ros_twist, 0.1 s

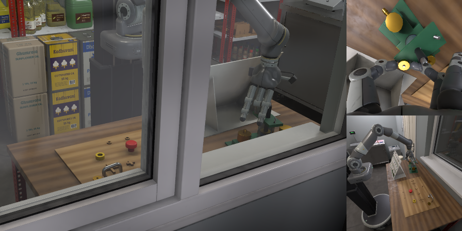R 690 186 950, 0 0 -100, 51 -86 0, 29, tips 0 -28 157, 30 121 160, 0 25 161, -30 121 160. Base. Camera 1800 -945 1641, -75 51 -43, 54 84 6

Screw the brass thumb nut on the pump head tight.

twist: {linear: {x: 0.000, y: 0.000, z: 0.000}, angular: {x: 0.00, y: 0.00, z: 0.00}}
gripper: {position: 0.029}
thumb: {thumb_x: 0.000, thumb_y: 0.000, thumb_z: 0.000}
index: {index_x: 0.000, index_y: 0.017, index_z: -0.010}
middle: {middle_x: 0.000, middle_y: 0.000, middle_z: 0.000}
ring: {ring_x: 0.000, ring_y: 0.000, ring_z: 0.000}
cmd_vel: {linear: {x: 0.000, y: 0.000}, angular: {z: 0.00}}
